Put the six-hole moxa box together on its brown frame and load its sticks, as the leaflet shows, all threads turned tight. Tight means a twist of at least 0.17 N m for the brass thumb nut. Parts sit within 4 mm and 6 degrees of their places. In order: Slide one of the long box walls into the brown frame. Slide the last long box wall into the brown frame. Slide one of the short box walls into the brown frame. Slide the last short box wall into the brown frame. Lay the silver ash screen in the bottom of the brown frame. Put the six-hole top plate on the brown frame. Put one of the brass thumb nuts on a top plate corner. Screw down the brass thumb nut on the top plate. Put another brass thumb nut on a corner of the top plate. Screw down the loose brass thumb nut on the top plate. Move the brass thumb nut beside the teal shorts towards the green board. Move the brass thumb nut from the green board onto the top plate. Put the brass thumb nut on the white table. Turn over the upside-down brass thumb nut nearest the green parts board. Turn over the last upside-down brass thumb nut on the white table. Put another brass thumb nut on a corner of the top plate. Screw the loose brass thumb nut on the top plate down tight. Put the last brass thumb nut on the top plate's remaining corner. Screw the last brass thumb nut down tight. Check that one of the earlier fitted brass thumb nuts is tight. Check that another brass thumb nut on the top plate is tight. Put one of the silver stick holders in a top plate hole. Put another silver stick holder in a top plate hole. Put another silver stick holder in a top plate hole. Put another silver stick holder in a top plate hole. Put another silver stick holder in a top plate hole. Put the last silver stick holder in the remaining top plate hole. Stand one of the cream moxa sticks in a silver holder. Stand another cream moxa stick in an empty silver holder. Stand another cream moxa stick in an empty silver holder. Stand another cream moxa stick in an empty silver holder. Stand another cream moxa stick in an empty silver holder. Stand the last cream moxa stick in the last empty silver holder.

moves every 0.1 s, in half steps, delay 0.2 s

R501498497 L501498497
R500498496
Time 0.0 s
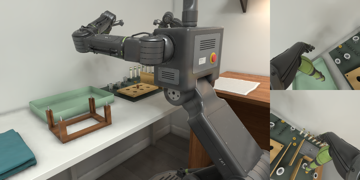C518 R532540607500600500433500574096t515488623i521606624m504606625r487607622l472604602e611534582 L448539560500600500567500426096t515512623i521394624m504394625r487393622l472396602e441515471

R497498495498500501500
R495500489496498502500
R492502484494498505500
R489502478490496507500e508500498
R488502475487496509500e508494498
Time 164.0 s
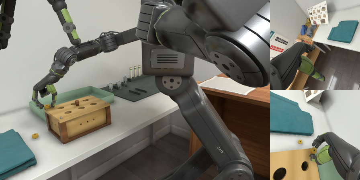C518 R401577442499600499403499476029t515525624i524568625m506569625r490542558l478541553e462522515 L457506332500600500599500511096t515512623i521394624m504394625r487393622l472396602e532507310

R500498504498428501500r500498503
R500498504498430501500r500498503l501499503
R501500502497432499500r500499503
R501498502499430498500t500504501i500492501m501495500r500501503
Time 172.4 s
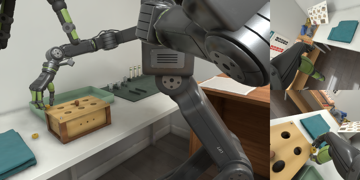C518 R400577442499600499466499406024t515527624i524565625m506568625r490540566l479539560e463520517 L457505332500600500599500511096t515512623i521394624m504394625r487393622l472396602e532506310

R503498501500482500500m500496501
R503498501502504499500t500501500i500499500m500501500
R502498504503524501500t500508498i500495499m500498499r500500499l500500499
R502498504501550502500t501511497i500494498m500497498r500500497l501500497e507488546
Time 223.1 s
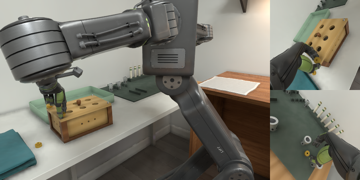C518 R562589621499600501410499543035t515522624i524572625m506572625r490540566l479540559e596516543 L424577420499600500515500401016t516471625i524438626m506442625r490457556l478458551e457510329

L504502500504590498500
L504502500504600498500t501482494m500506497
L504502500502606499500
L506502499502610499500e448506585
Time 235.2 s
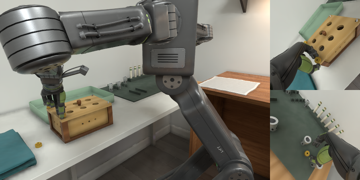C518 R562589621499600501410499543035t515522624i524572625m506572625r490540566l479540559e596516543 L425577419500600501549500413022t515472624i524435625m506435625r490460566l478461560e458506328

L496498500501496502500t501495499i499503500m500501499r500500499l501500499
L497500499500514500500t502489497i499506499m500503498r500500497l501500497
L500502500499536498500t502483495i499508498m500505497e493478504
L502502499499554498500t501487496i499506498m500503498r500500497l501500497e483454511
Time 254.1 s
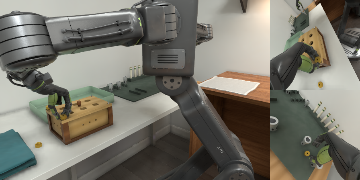C518 R562589620499600501410499543035t515522624i524572625m506572625r490540566l479540559e596515543 L426578418500600501438501421015t515469624i524436626m506441624r490459557l478459552e446508341

L500498500501608502500t503485495r500499499
L500500500501604502500t502486496e471494577
L499498498499590503500
L499498498499570503500
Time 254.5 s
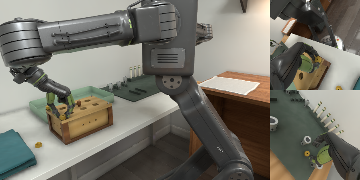C518 R562589621499600501410499543035t515522624i524572625m506572625r490540566l479540559e596515543 L427578419501600502400501490015t515468624i524435626m506441623r490458556l478458551e437510358

L499500498498542501500
hold
L496498497500502500500
hold
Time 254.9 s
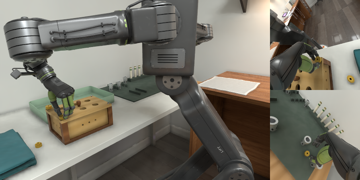C518 R562589621499600501410499543035t515522624i524572625m506572625r490540566l479540559e596515543 L427578419501600501409500542015t515468624i524435626m506441623r490457556l478458551e434509368

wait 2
Lt502489497i498511497m500502500
Lt501496499i499504499m500501500
Lt500501500i500499500m500499500
Lt500503500i500497500m500497500
Lt500505500i500495500m500495500
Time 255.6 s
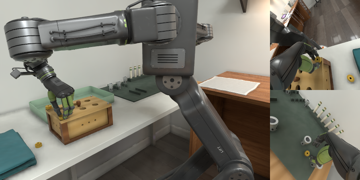C518 R562589621499600501410499543035t515522624i524572625m506572625r490540566l479540559e596515543 L427578419501600501410501543016t515469624i524435626m506441624r490457556l478458551e434508369

Lt500507500i500495499m500492501r500502503l500500502
Lt500505500i499497499m500493501r500502506l501502505
L502500499i499500500m500495501r500502506l501503504
L502500499500496500500r500500503l501502504
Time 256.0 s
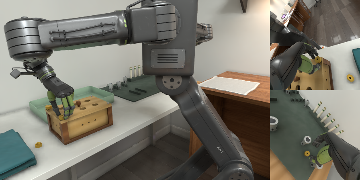C518 R562589621499600501410499543035t515522624i524572625m506572625r490540566l479540559e596515543 L426578419501600501410500543028t515475624i524429625m506434624r490459558l478458552e434508369

L501498497500470500500i500501500r500500502l500500503e504496485
L499498494500440500500r500500502l500500503
L497498495500426500500r500500502
L498498496500420500500r500500502e518506446
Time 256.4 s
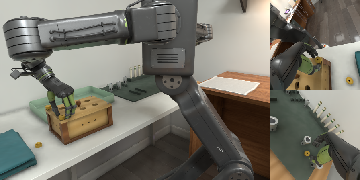C518 R562589621499600501410499543035t515522624i524572625m506572625r490540566l479540559e596515543 L426577419501600501404500528031t515476624i524430626m506431625r490460563l479460557e435508367

L500496496500422500500r500500502l500500501
L500496496502426499500e525496441
L501498497502452499500
L499498498
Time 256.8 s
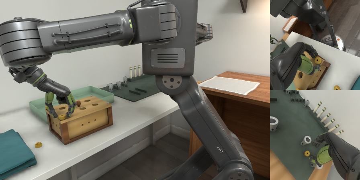C518 R562589620499600501410499543035t515522624i524572625m506572625r490540566l479540559e596515543 L426577418500600501405501469031t515476624i524430625m506431625r490460565l478461559e439509356

L498498501500498500500
hold
hold
L498502496
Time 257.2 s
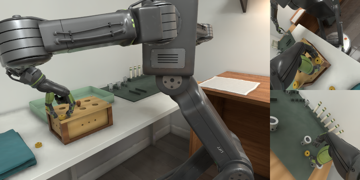C518 R562589621499600501410499543035t515522624i524572625m506572625r490540566l479540559e596515543 L426577418501600501410501456031t515476624i524430625m506431625r490460566l478461560e441509351

L497502495501502502500t500496500i500505500m500504500
hold
Lt500496500i500505500m500504500
L499500498t500496500i500505500m500504500
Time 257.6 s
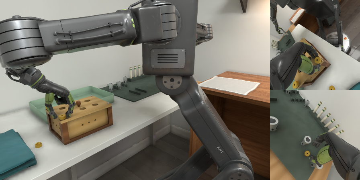C518 R562589620499600501410499543035t515522624i524572625m506572625r490540566l479540559e596515543 L426577418500600501410501456025t515473624i524434625m506433625r490460566l478461560e441509351

Li500501500m500504500
Lt500496500m500504500
Lt501492498i499506498m500503499r500500499l501500499
Lt502483495i498512497m500506497r500500497l501500497
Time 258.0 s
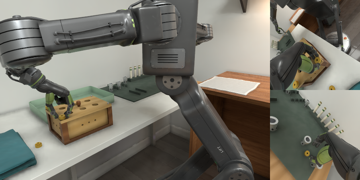C518 R562589621499600501410499543035t515522624i524572625m506572625r490540566l479540559e596515543 L426577418500600501410500456020t515471624i524435626m506437625r490460566l478461560e441509351

L499500498500502500500t502479493i498513496m499508496
L499500498500512500500t502480493r500500497l501500497
L499500498500526500500t502479493i498514496m500509497r500500497l501500498
L500500500500538500500l500500498
L500500500500548500500r500500497l500500498
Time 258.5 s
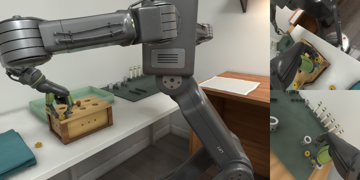C518 R562589620499600501410499543035t515522624i524572625m506572625r490540566l479540559e596515543 L426577418500600501408500460016t515469624i524436626m506439624r490460563l479461557e440509352

L500500500500552500500t502481493l500500498
L500500500500552500500t502480493r500499497l500499498e484494541
L499502498500552500500
L499502498500550500500t502478492i498514495m499509496l500499498
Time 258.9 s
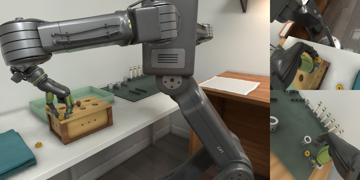C518 R562589621499600501410499543035t515522624i524572625m506572625r490540566l479540559e596515543 L426577418500600501400500493016t515469624i524436626m507439625r490460559l479461554e437509359

L500502500498550501500t502479493m499508496r500499499
L500500500498546501500
L499500498500528500500t501481493i497513496m500507497r499499499l500499499e496492515
hold
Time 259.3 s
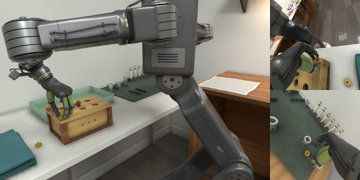C518 R562589621499600501410499543035t515522624i524572625m506572625r490540566l479540559e596515543 L426578418500600501405500531016t515469624i525437626m506439625r490459557l478459552e435509366

hold
L499502498500500500500r500499499
Lt500486496i498511497m500505498
Lt500495499i499504499m500502499r500499500
Lt500501500i500499500m500499500r500501501
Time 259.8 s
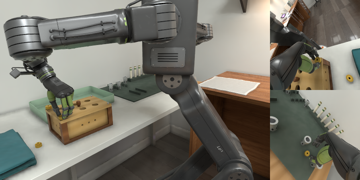C518 R562589621499600501410499543035t515522624i524572625m506572625r490540566l479540559e596515543 L426578418500600501410500543016t516469624i524436626m506439624r490458556l478458551e434508368

Lt500503500i500497500m500497500
Lt500505500i500495500m500495500
Lt500507500i499494499m500492500r500502503l500501504
Lt500504500i499497499r500501506l500501503
Ll501502505
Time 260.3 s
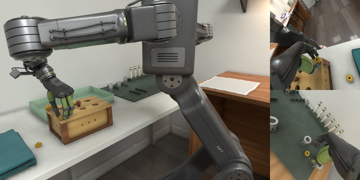C518 R562589621499600501410499543035t515522624i524572625m506572625r490540566l479540559e596515543 L426578418500600501410500543025t516473624i524431626m506435625r490459557l478458551e434508368

L499498498500494500500i500501500r500500503l500500503
L499498498500468500500r500500502l500500503
L498498496500438500500r500500502l500500502
L500496496500424500500r500500502e513502454
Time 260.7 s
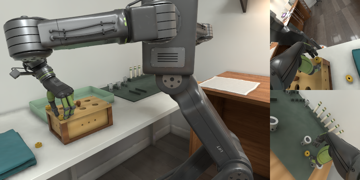C518 R562589621499600501410499543035t515522624i524572625m506572625r490540566l479540559e596515543 L426578418500600501408500538031t516476624i524430625m506430625r490460563l478460556e434508368

L500496496502422499500r500500502l501500501
L500496496502422499500r500500502l501500501
L498496496500428500500e525500443
L499498498500456500500l500501501
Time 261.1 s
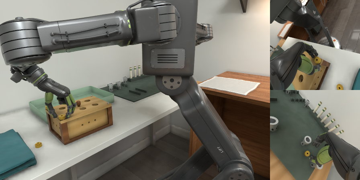C518 R562589620499600501410499543035t515522624i524572625m506572625r490540566l479540559e596515543 L426577418500600501402500482031t516476624i524430625m506430625r490460565l478460558e437509358

hold
L500500500502498499500
L499500498
hold
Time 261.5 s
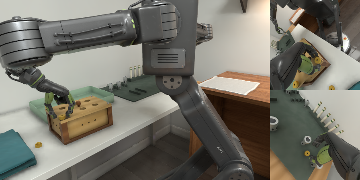C518 R562589620499600501410499543035t515522624i524572625m506572625r490540566l479540559e596515543 L426577418500600501410501456031t516476624i524430625m506430625r490460566l478461559e441509351

L499500498
L499502498t499495500i500505500m500505500
Lt499491500m500510500
Lt500496500i500505500m500506500
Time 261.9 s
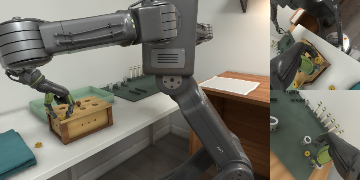C518 R562589621499600501410499543035t515522624i524572625m506572625r490540566l479540559e596515543 L426577418501600501410501456031t516476624i524430625m506430625r490460566l478461559e441509351

Lt500497500i500505500m500504500
Lt501496499i500502500
Lt502483495i499507497m500507497r500500498l501500498
Lt503472489i498513495m500512494r500500497
Lt503470487i498515494m500513493r500500497l501500497
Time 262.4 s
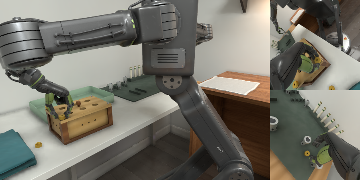C518 R562589621499600501410499543035t515522624i524572625m506572625r490540566l479540559e596515543 L426577418500600501410501456019t515471624i524435626m506438625r490460566l478461559e441510351

L502500499500502500500t503477492i498512496m499510496r500500497
L502500499500514500500t504481494i498511497m499509497r500500497l501500497
L502500499500526500500t506478492i497513496m499510496r500500497
L502500499500538500500t505475490i497515495m500510495r500500497l500500498e485494532
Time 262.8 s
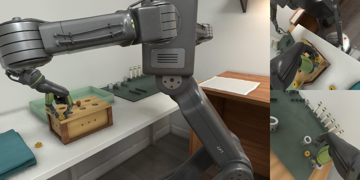C518 R562589621499600501410499543035t515522624i524572625m506572625r490540566l479540559e596515543 L425577418500600501409501458015t513467623i524436625m506439624r490460562l479461556e441510351

L502500499500548500500t504473489i497516494m500510495r500499497l500500498
L501500497500552500500t503474490i498516495m500509496l500499498
L501502497500552500500t502475490r500499498
L501502497500550500500l500499499
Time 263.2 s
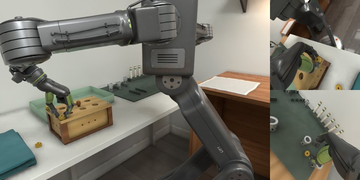C518 R562589621499600501410499543035t515522624i524572625m506572625r490540566l479540559e596515543 L426577418500600501401500488014t516467623i523435625m506441624r490460559l479461553e438509357

L501502497500552500500t501478491m500508496r499499499l500499499e490494534
L501502497500552500500t500479492i498516495m500507497
L500502496498546501500t499480493i498515495m500506497r500499499l500499499
L499506494498528501500t501483494m500507497r500499499
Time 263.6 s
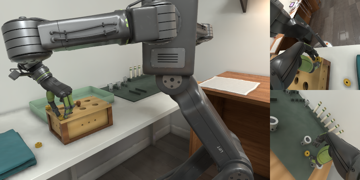C518 R562589621499600501410499543035t515522624i524572625m506572625r490540566l479540559e596515543 L426577419500600502404500527013t517466623i524434626m506442624r490459557l479459552e435509365

L497506495t501486495i498514496m500505498
Lt500488496i498512497m500504499r500499499
Lt500489496m500503499
Lt500490497i499511497m500502499
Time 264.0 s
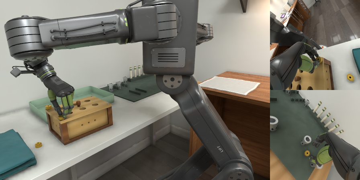C518 R562589621499600501410498543035t515522624i524572625m506572625r490540566l479540559e596515543 L426577419500600502410499543006t517461622i523435626m506445623r490458556l478458551e434508368

Lt499496499i500507498m500498500r500501502l500501501
Lt498507501i500500499m500491501r500502506l501502505
Lt498514502i500496499m500486502l501503506
Lt499516502i500495500m500488502l500501506
Lt500518503r500500502l500500504
Lt500519503r500500502
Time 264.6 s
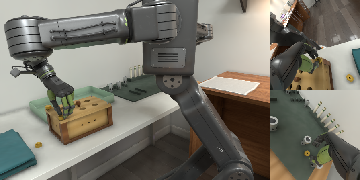C518 R562589620499600501410498543035t515522624i524572625m506572625r490540566l479540559e596515543 L426577418500600501410500543015t515463622i523433625m506434625r490459561l479461556e434508368

Lt500514502r500500502
Lt500501500r500500502
L499490498t500495500r500500502l500500501
L501482497r500500502
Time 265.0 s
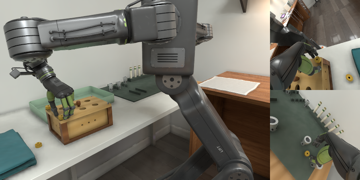C518 R562589621499600501410499543035t515522624i524572625m506572625r490540566l479540559e596515543 L426578418500600501410500543037t515482625i524430626m506431625r490459564l479461559e434508368

L501478497
L499478498500496500500
L498486496500468500500e502490486
L498494496500438500500e508496467
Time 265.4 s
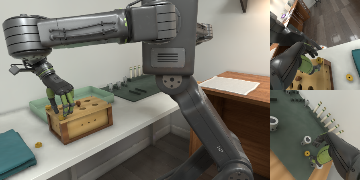C518 R562589621499600501410499543035t515522624i524572625m506572625r490540566l479540559e596515543 L426574418500600501409499543032t515477625i524430626m506431625r490459566l478461560e434507368

L500498496500424500500
L500496496502420499500
L500498496502422499500e523500442
L498496496502428499500
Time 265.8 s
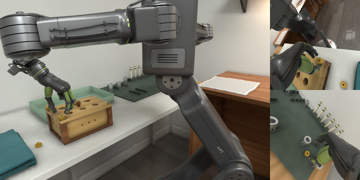C518 R562589621499600501410499543035t515522624i524572625m506572625r490540566l479540559e596515543 L426573418500600501400500497031t515477625i524430626m506431625r490459566l478461560e436506361

L499498498502456499500
L500498500500484500500
L500500500500498500500
hold
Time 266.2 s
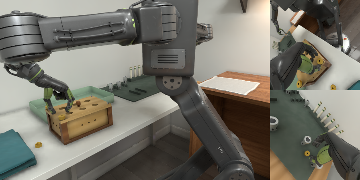C518 R562589620499600501410499543035t515522624i524572625m506572625r490540566l479540559e596515543 L426572418500600501410501456031t515477625i524430626m506430625r490459566l478461560e441507350

hold
L498508496
L498516496
L499520498
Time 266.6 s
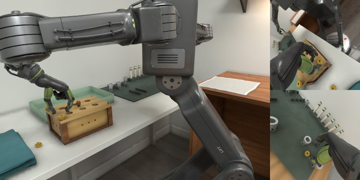C518 R562589621499600501410499543035t515522624i524572625m506572625r490540566l479540559e596515543 L426573418500600501410500456031t515477625i524430626m506430625r490459566l478461560e441507350

L499518498
L499512498
hold
hold
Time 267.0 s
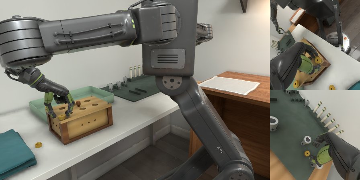C518 R562589621499600501410499543035t515522624i524572625m506572625r490540566l479540559e596515543 L425577418500600501410501456031t515477625i524430626m506431625r490459566l478461560e441509350

hold
hold
hold
L502498499
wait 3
L499500498
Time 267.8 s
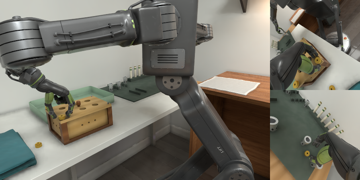C518 R562589621499600501410499543035t515522624i524572625m506572625r490540566l479540559e596515543 L426577418500600501410500456031t515477625i524430626m506430625r490459566l478461560e441509350

L499502498t500494500i500506500m500505500
L501502497
Lt500494500i500506500m500505500
Lt500495500i500505500m500505500
L499500498t501493498i500504499m500502499l501500499
Lt502481494i499509497m500507497r500500498l501500497
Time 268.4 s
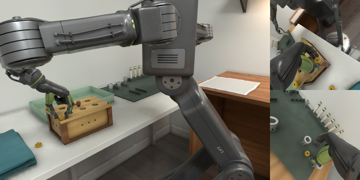C518 R562589621499600501410499543035t515522624i524572625m506572625r490540566l479540559e596515543 L426577418500600501410500456021t515472625i524435626m506435625r490459566l478461560e441509350

L499500498500502500500t503473489i498514495m500510495r500500497
L501500497500514500500t503476491m500509496l501500497
L502500499500526500500t502482494i498512496m500506498r500500497l501500497
L502500499500538500500t502481494i497514496m500507498r500500497e485494532
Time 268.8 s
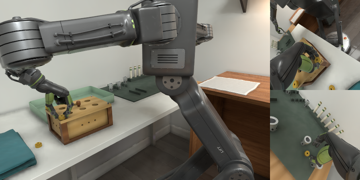C518 R562589621499600501410499543035t515522624i524572625m506572625r490540566l479540559e596515543 L425577418500600501410500457016t515469624i524436626m506439624r490460564l479461558e441509351

L502500499500548500500t501479492i497514495l500500498
L501500497500552500500t500477492i498515495r500500497l500500498
L501500497500552500500t498479493m500504498l500500498
L501500497500552500500t497481493i498514495m500503498r500499497l500499498
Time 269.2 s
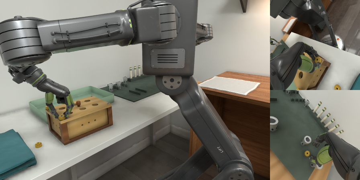C518 R562589621499600501410499543035t515522624i524572625m506572625r490540566l479540559e596515543 L426577418500600502401500483016t518469624i523436626m506441624r491460561l479461555e438509357

L501500497500552500500t495482494i498512496m500502499e486492540
L501500497498552501500t494483494m500501499r499499498l500499499
L500500496498548501500t495483494i498515496r499499499l500499499
L500500496500528500500t500484495i498515495
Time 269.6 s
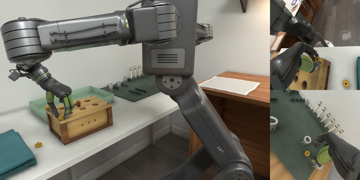C518 R562589621499600501410499543035t515522624i524572625m506572625r490540566l479540559e596515543 L426578419500600502402500522015t518468624i524435626m506442623r491459558l479460552e435508365

L497500495500510500500i498516495r500499499l500499499
Lt505487496m500503499r500499499
hold
hold
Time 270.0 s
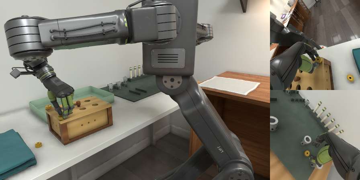C518 R562589621499600501410499543035t515522624i524572625m506572625r490540566l479540559e597515543 L426577419501600502410500544011t511465623i524436626m506443623r490458556l478459551e434508368

Lt504491498i498511497m500501500
Lt501497499i499504499m500499500
Lt500501500i500499500m500498500
Lt500503500i500497500m500496500
Lt500505500i500495500m500494501
Lt502509500i500494499m500488502r500500503l500501504
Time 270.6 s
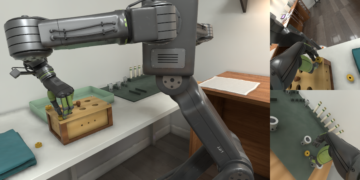C518 R562589621499600501410499543035t515522624i524572625m506572625r490540566l479540559e596515543 L426577418501600501410500544012t511466623i524434626m506444622r490458556l478458551e434508368

Lt503508501i500497499m501487503r500501504l500501503
Lt503505501i500500499r500502507l501502505
L502498499500492500500i500501500m501497501r500500504l500500503
L501498497500458500500i500501500m500501500r500500504l500500503
